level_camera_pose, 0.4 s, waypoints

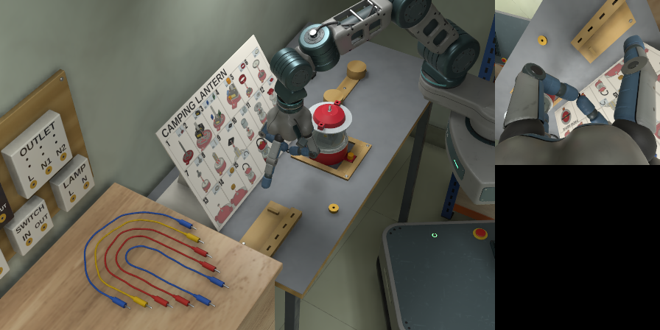R 62 1219 1173, -1 100 -1, -85 -1 52, 4, tips 0 -12 127, 104 0 153, 0 11 127, -106 0 151. Base. Camera 1370, -2 73 68, 100 3 0
R515805543499600499415499552004t500500500i500500500m500500500r500500500 B500500500

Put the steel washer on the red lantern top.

R532795567500600500415500552000t500502498m500496497r503500502
